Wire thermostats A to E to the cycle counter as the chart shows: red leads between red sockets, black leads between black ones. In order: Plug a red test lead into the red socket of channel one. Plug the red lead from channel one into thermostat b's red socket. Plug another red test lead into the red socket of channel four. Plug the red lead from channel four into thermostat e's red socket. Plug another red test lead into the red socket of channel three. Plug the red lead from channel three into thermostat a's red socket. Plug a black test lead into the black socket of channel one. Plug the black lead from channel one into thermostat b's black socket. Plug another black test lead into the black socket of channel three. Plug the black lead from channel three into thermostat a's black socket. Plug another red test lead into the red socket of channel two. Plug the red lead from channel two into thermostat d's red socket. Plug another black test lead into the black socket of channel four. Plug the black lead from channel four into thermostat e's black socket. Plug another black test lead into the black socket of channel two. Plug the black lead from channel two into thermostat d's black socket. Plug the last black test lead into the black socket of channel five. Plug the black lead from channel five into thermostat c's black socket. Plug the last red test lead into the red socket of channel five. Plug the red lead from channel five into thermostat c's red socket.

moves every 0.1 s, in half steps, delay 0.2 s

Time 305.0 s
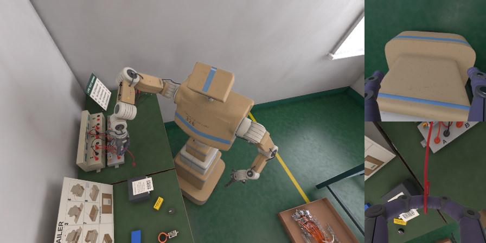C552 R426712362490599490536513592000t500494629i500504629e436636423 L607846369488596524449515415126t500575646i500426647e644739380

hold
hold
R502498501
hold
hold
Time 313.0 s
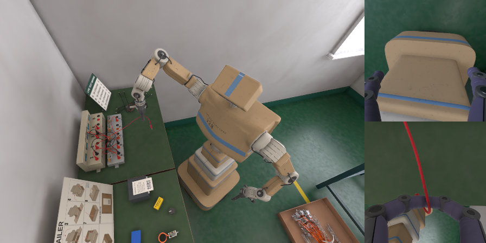C552 R441722427496600497474502597000t500494629i500504629e471640474 L621846341496596526426515434126t500575646i500426647e660739340

R483566532503474497500e474554515
R479570518503480499500e472554501
R477570507500486500500e473552491
R473572498500490500500e473554480
R472570491500494500500e475550473
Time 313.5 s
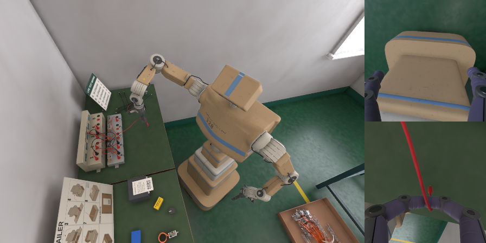C552 R436740436500600500451500587000t500494629i500504629e466652478 L621845341496596526426515434126t500575646i500426647e660739340

R469566486e477550467
R468562481499498502500e480552466
R468558481e482554465
R470548482e487542462
R478534484e492526466
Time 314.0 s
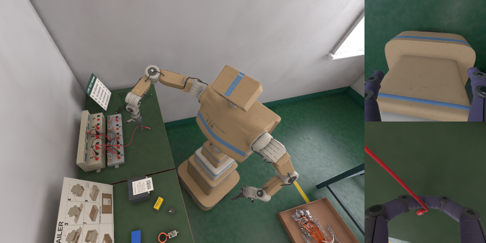C552 R427759432501600500447500585000t500494629i500504629e459666471 L621846341496596526426515434126t500575646i500426647e660738340

R487520489e497514478
R493510496e499506485
Re499502496
hold
hold
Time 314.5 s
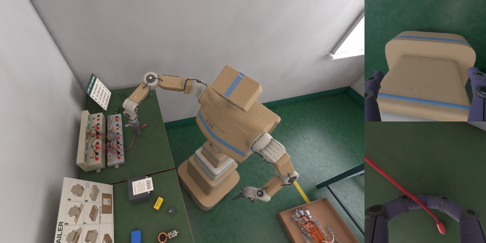C552 R422766429500600500447500585000t500494629i500504629e457672464 L621845341496596526426515434126t500575646i500426647e660739340

hold
hold
R503496499
hold
hold
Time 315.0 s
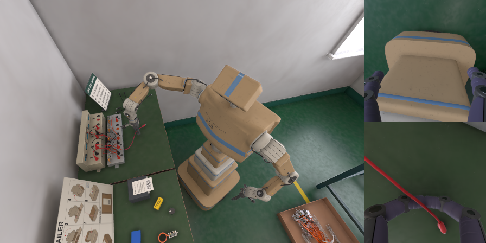C552 R422767429500600500447500585000t500494629i500504629e457672464 L621846341496596526426515434126t500575646i500426647e660739340

hold
R503496499500486500500t500511492i500482486
R506494496500472500500t500498499i500499496
R506494496500468500500t500483502i500518501
R506494496500468500500t500481501i500525501
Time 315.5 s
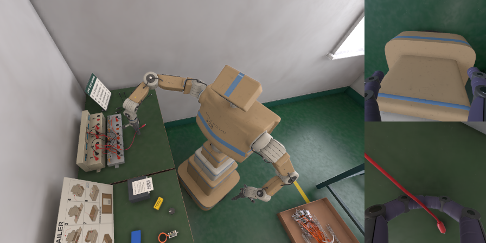C552 R422766429500600500441500581000t500493629i500504629e457672463 L621846341496596526426515434126t500575646i500426647e660739340

R506492496500468500500t500481501
R506492496500468500500t500490500
R506494496500468500500
R504496495500468500500
R503494497500474500500
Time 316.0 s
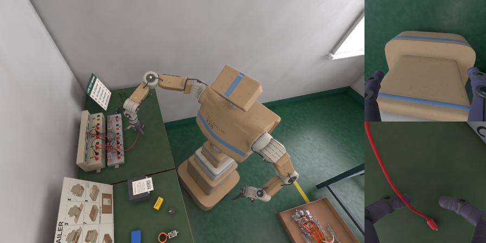C552 R423765427500600500419500559040t500471630i500528630e457670463 L621846341496596526426515434126t500575646i500426647e660739340

R503494499500482500500
hold
hold
R507498498t500497501i500506503
R509500497t500493508i500511513
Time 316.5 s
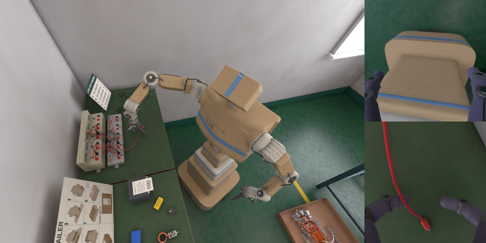C552 R424765427500600500410500544042t500470630i500529630e457669462 L621846341496596526426515434126t500575646i500426647e660739340

R509500497t500489513
R509500499t500490511i500508509
R509500499t500494506i500504504
R507500498t500497502i500502502
R507498498t500498501
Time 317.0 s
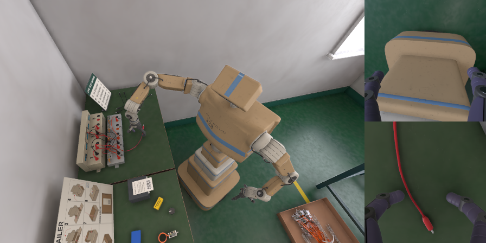C552 R425765426500600500410500545066t500459643i500541643e457669462 L621846341496596526426515434126t500575646i500426647e660739340

R507498498t500501499
Rt500500499
hold
Rt500499500
hold
R503496497500498500500t500503498i500494492
R515494482500494500500t500509493i500488486
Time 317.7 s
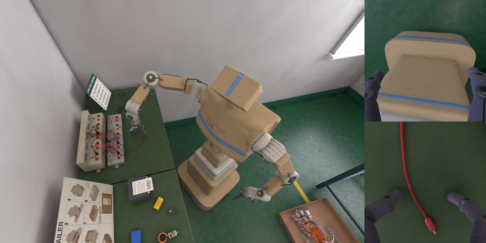C552 R426766425500600500411500545069t500457643i500542645e457669462 L621846341496596526426515434126t500575646i500426647e660739340

R530492461500492500500t500512487i500489487
R547486440502488501500t500510489i500490493
R555480428502484501500i500490498
R561474419502482501500t500502498i500489500
R560472421503482499500t500503499i500495499
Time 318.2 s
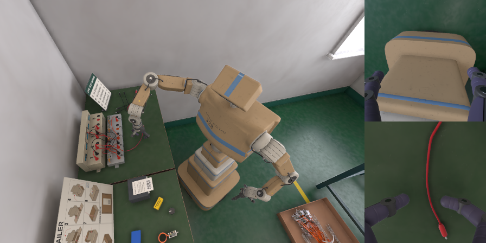C552 R434764415500600501407500537042t500470631i500528631e457668457 L621846341496596526426515434126t500575646i500426647e660739340

R560470421503482499500t500506500i500495500
R560470421501482498500t500508500
R560472421502482501500t500505500i500498500
R560474421502482501500t500503500
R561480419501482498500t500503500
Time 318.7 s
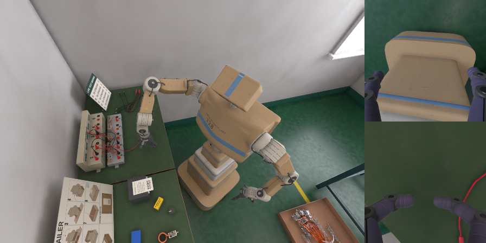C552 R449757393500600503402499521025t500477630i500519631e461664441 L621846341496596526426515434126t500575646i500426647e660739340

R559490425501484498500t500500499i500496498
R552500431501484498500t500502500i500499500
R544512443501486498500t500501500i500501500
R530520461500490500500i500502501
R517524480500494500500
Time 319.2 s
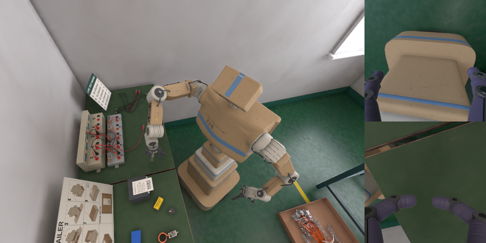C552 R464755373500600505400500506020t500480630i500517630e470663421 L621846341496596526426515434126t500575646i500426647e660739340

R506514496
hold
R499498502
hold
hold
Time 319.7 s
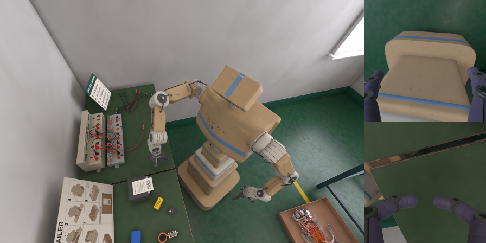C552 R468759368500600505400500502021t500481630i500518631e474666414 L621846341496596526426515434126t500575646i500426647e660739340

B499494500
B497484500
B495474500
B492464500
B490454500
B489447501
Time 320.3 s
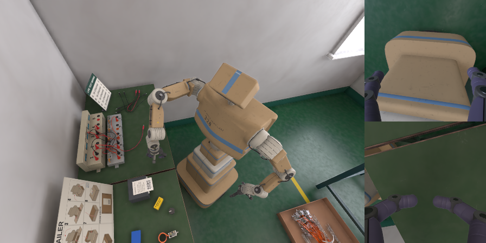C552 R464759375500600505400500502021t500481630i500518631e470666420 L617846348496596527426515434126t500575646i500426647e657739346

B489440501
B488437501
B487434500
B487437500
B487437500
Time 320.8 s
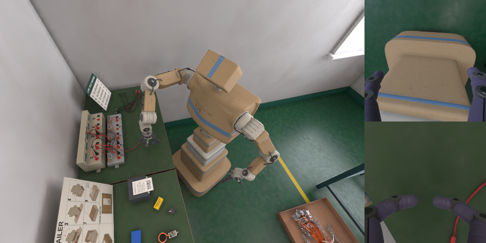C552 R450759404500600505400500502021t500481630i500518631e457666446 L603846377496596526426515434126t500575646i500426647e644739373

B488443501
B490449501
B492457500
B493466500
B495475500
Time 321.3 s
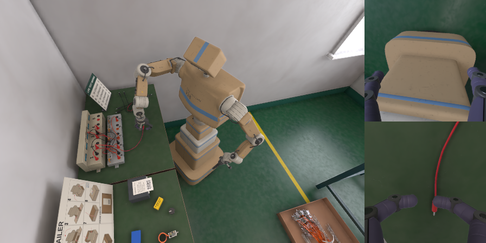C552 R436759432500600505400500501021t500481630i500518631e443666475 L589845405496596526426515434126t500575646i500426647e630739402

B497486500
hold
hold
hold
hold
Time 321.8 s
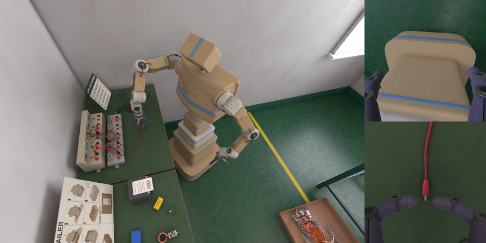C552 R432759440500600505400500501021t500481630i500518631e438666486 L585846414496596526426515434126t500575646i500426647e624739412

hold
hold
hold
R499522508500498500500
R496546511500496500500
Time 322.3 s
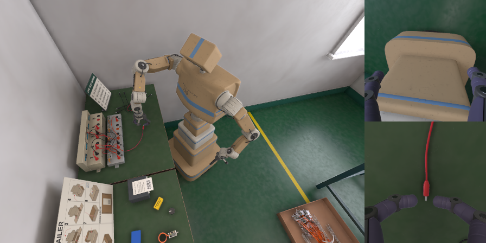C552 R432759440500600505400500501021t500481630i500518631e438666486 L585846413496596526426515434126t500575646i500426647e624739412

R497550509
R498542506
R501530504
R501520503
R501508503
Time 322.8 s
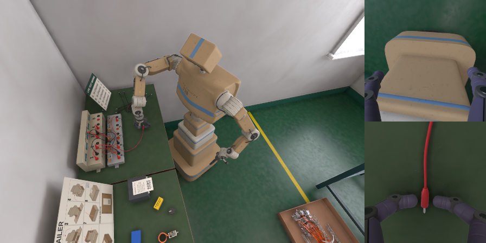C552 R431770441500600506400500500021t500481630i500518631e437672485 L585846413496596526426515434126t500575646i500426647e625739412

R501502503
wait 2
R501502503t500505501i500496501
R501504503
Ri500496501
Rt500503500i500495500
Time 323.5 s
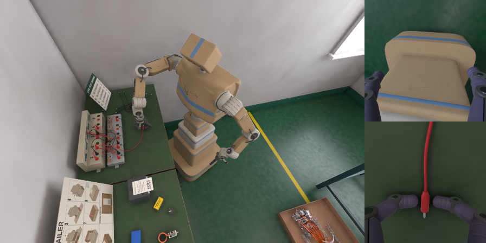C552 R431772441500600505400500500016t500484630i500517630e437674485 L585846413496596526426515434126t500575646i500426647e624739412

hold
Rt500503500i500495500
Ri500496501
R501502504t500503501i500496501
R501494504t500499500i500498500
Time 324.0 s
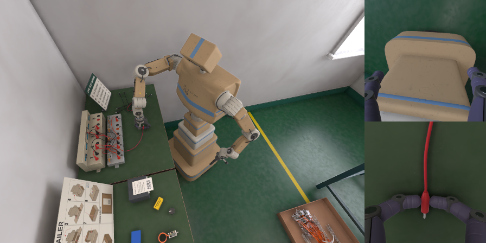C552 R431772441500600505400500500010t500487629i500513630e437674485 L585846413496596526426515434126t500575646i500426647e624739412

R501484504499500502500t500501498i500496497
R499464504498504506500t500503497i500493495
R497450501497506508500i500494496
R497464501498506506500t500505498i500494497
Ri500494498
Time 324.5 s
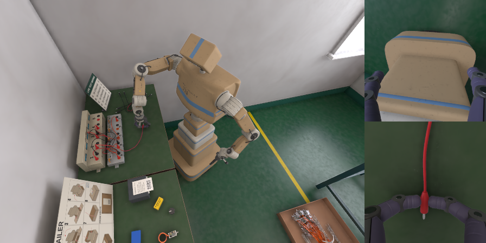C552 R431767441497600504400497501008t500487629i500511629e436672486 L585846413496596526426515434126t500575646i500426647e625739412

R499496502500500500500
hold
R501496504t500506497i500491495
R497486503498506506500t500511494i500484490
R489474501494512513500t500514491i500479485
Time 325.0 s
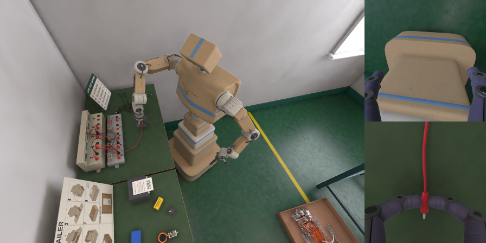C552 R430764441496600504400496503007t500488629i500511630e436668486 L585846413496596526426515434126t500575646i500426647e625739412

R479466499491516520500t500514491
R475466500489520526500t500514491i500478486
R472468497487522527500
R470472496487524527500
R469474498485522527500
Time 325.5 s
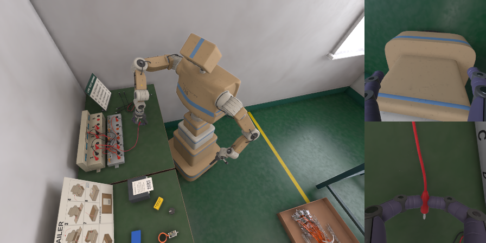C552 R425757440480598499404480518005t500489629i500510629e436664489 L585846413496596526426515434126t500575646i500426647e625739412

R469476498483522526500
R469478498482522523500
R471478499482520523500
R469478498481520525500
R472478497481520525500
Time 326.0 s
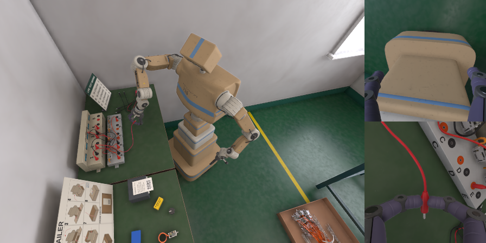C552 R416751439456590491417464541005t500489629i500510630e436661489 L585846413496596526426515434126t500575646i500426647e625739412

R472478497479518525500
R469478498477518526500
R471480499475518523500e516492484
R473482499475516523500e519492481
R471480499475516523500
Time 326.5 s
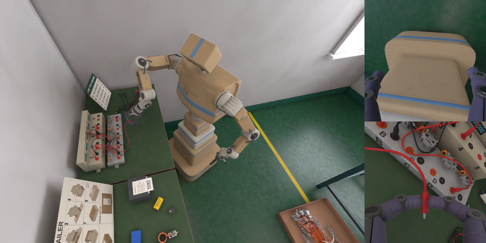C552 R407745437435574485435457563005t500489629i500510630e438661487 L585846413496596526426515434126t500575646i500426647e625739412

R471480499473514523500
R471482499473514523500
R471484499472514522500
R471486499472512522500
R471488499472510522500
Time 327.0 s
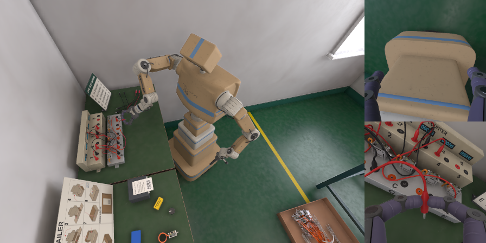C552 R399740436419555479454463581005t500489629i500510630e441662483 L585846413496596526426515434126t500575646i500426647e625739412

R471488499472508522500
R471492499472508522500
R471498499470508522500e515544473
R471506499470506522500e522548471
R473518499470504522500e526562473
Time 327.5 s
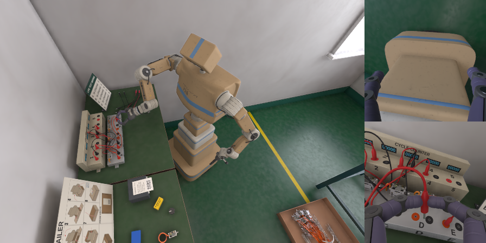C552 R390737434408531476468479592005t500489629i500510630e443670479 L585846413496596526426515434126t500575646i500426647e625739412

R475534498468504521500e516584482
R484550499475502517500e509598499
R491566503484500511500e504598512
R496556505491500508500e499570515
R500542506e500546513
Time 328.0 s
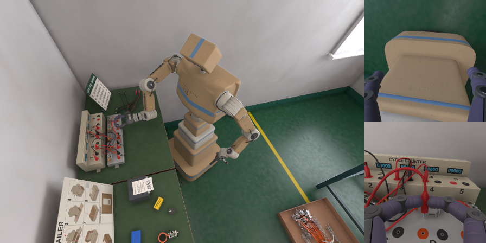C552 R384746433404508474474498596005t500489629i500510629e448689474 L585846413496596526426515434126t500575646i500426647e624739412

R501522504
hold
hold
hold
hold
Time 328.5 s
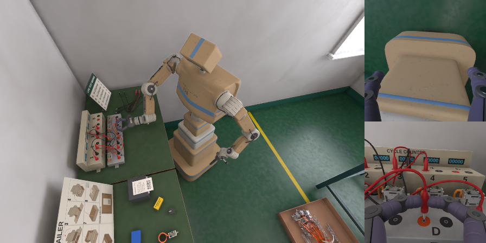C552 R383753433404505474474499596005t500489629i500510629e448701476 L585846413496596526426515434126t500575646i500426647e624739412

hold
R499498504
R498498506
R500498506498500499500
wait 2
R502500501499500504500
